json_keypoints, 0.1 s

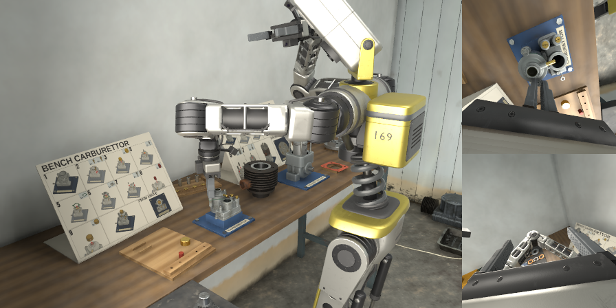R 293 82 1421, 26 96 -7, 95 -27 -15, 110. L 431 187 930, 0 0 -100, -78 63 0, 8. Base. Camera -371 1106 1482, 58 -75 -33, -79 -61 -2
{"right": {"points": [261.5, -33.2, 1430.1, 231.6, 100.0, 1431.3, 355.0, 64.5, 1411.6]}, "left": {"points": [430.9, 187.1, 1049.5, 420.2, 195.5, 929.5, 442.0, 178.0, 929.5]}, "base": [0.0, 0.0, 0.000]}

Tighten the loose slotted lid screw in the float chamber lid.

{"right": {"points": [262.0, -33.1, 1430.0, 232.1, 100.1, 1431.2, 355.5, 64.5, 1411.4]}, "left": {"points": [432.2, 187.7, 1049.5, 424.2, 193.6, 929.5, 439.7, 181.1, 929.5]}, "base": [0.1, -0.1, 0.000]}
